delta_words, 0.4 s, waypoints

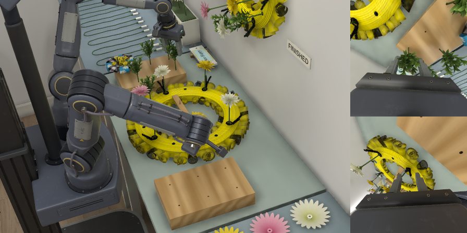R -34 1032 1208, -3 74 67, -57 54 -62, 37. L -107 1000 1722, 7 99 12, -84 0 54, 50. Base. Camera 1136, -6 61 79, 99 10 0

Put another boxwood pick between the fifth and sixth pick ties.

R right 0 L right 5 up 68 near 15 cw 8 close 6
